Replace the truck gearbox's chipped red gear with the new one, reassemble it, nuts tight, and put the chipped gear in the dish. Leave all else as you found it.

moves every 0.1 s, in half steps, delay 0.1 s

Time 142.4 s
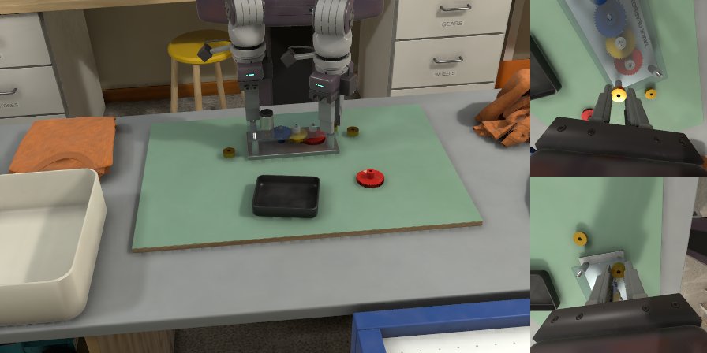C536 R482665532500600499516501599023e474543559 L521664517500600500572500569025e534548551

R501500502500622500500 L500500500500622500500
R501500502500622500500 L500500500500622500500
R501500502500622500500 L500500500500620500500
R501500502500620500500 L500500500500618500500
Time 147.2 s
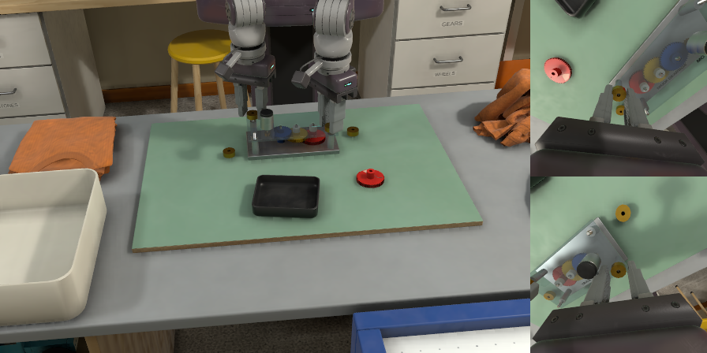C536 R482665532500600500407500536032e474543559 L521664517500600500447500585023e534548551

R501498502
hold
hold
hold
R501498502498528501500 L500498500498528501500
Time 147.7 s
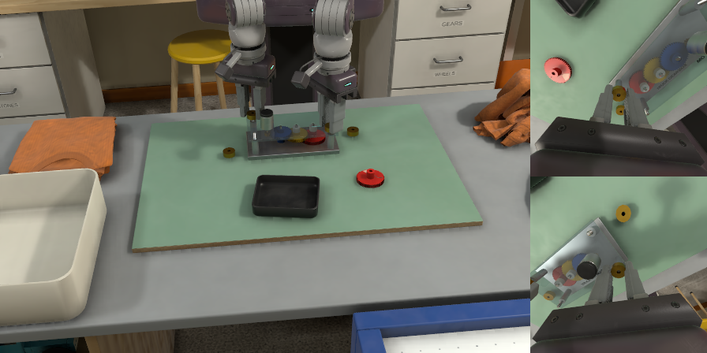C536 R482665532500600500407500536024e474543559 L521664517500600500447500585023e534548551

R501498502498574501500 L500498500498574501500
R501498502500608500500 L500498500500608500500
R501498502499618498500 L500498500500618500500
R501498502500620500500 L501500502500620500500
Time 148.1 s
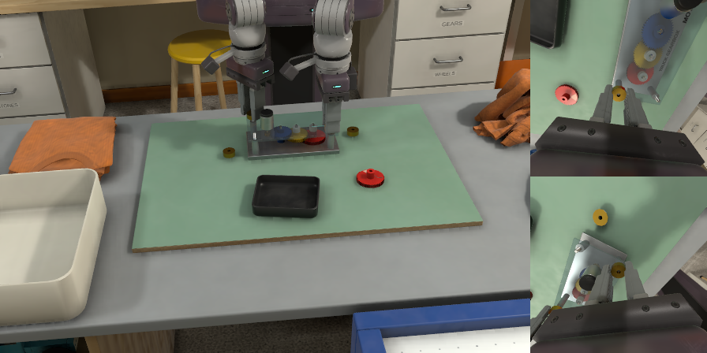C536 R482665532500600500452501588024e474543559 L521664517500600500514500599023e534547551

R501498502500620500500 L501500502500620500500
R501498502500622500500 L501500502500622500500
R501498502500620500500 L501500502500620500500
R501498502500622500500 L501500502500620500500
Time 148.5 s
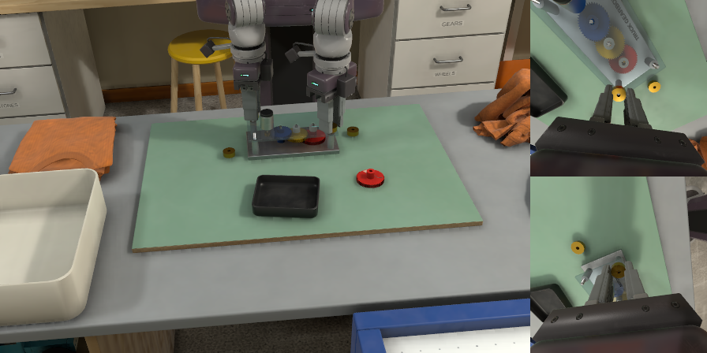C536 R482665532500600499538500593024e474543559 L521664517500600499586501551023e534547551

R501498502500622500500 L501500502500622500500
R501498502500620500500 L501500502500622500500
R501498502500620500500 L501500502500620500500
R501498502500620500500 L501500502500618500500
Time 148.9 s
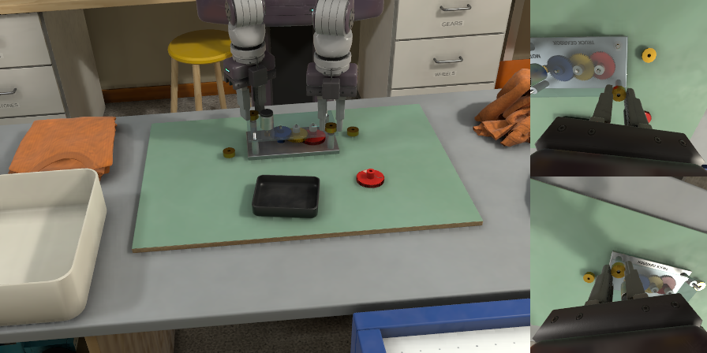C536 R482665532500600499596500528024e474543559 L521664517500600499594500465023e534547551

R501498502500622500500 L501500502500622500500
R501498502500620500500 L501500502500620500500
R501498502500622500500 L501500502500622500500
R501498502500602500500 L501500502500602500500
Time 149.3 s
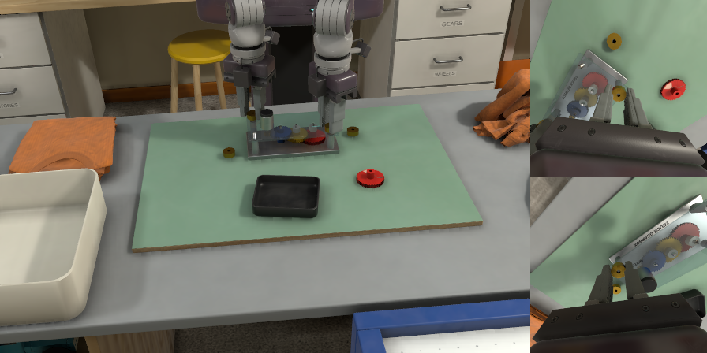C536 R482665532500600499582499442024e474543559 L521664517499600499531499405023e534547551

R501498502500570500500 L501500502500572500500
R501498502500548500500 L500500500500548500500
R501498502500494500500 L501498502500494500500
hold
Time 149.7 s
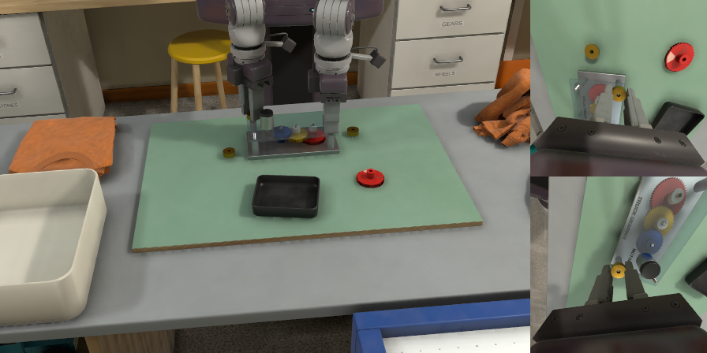C536 R482665532500600499561499421024e474543559 L521664517499600499502500400023e534547551

hold
hold
hold
R501498502500510500500 L501498502500504500500
R501498502500518500500 L501498502500510500500
